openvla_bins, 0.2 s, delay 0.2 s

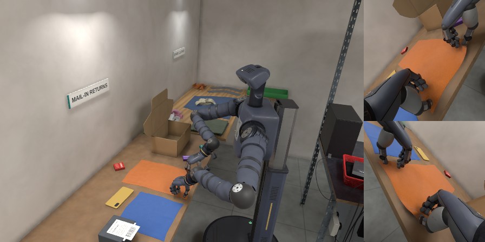R 66 313 1574, -8 91 40, -99 -2 -17, 7, tips 16 38 122, 21 59 124, 4 61 125, -12 57 122, -28 58 110. L -2 385 1403, -7 89 44, 72 35 -60, 28, tips 15 -24 124, 21 -67 125, 4 -67 125, -13 -68 122, -28 -70 109. Base. Camera 1742, 3 -91 -41

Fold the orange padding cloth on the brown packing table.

128 129 128 128 128 128 0 130 139 123 127 121 125 128 124 126 128 127 128 128 127 128 128 128 128 128 128 128 80 127 127 128 128 128 128 128 128 128 128 128 128 128 128 128 128 128 128
